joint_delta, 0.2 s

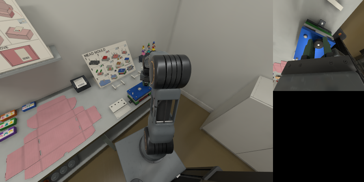R joints 24 14 109 0 57 14, 436 -172 103, 0 0 -100, -62 -78 0, 27. Torso joints 367. Base. Head -27 49. Camera 9 131 612, 58 -29 -76, -45 -89 0

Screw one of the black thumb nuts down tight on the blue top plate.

R498499501500500777473 B500500500
